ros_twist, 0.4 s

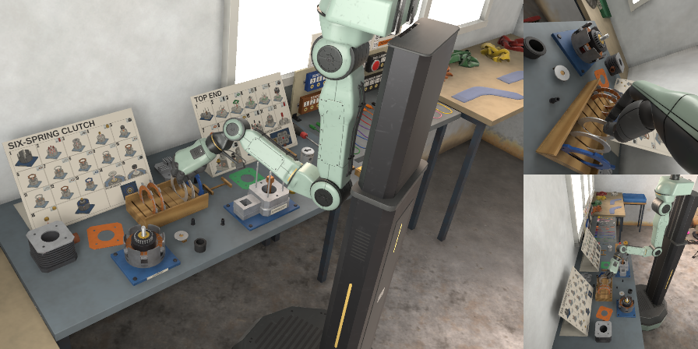R 511 91 124, 48 -14 -87, 37 93 5, 0, tips 19 49 148, 23 65 150, 8 52 83, -13 49 74. Base. Camera -424 1201 1178, 41 -71 -58, -84 -54 8

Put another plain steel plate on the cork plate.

twist: {linear: {x: -0.005, y: 0.008, z: 0.164}, angular: {x: 0.05, y: -0.03, z: 0.08}}
gripper: {position: 0.000}
thumb: {thumb_x: 0.000, thumb_y: 0.000, thumb_z: 0.000}
index: {index_x: 0.000, index_y: 0.000, index_z: 0.000}
middle: {middle_x: 0.000, middle_y: 0.000, middle_z: -0.011}
ring: {ring_x: 0.000, ring_y: 0.001, ring_z: -0.008}
cmd_vel: {linear: {x: 0.000, y: 0.000}, angular: {z: 0.000}}
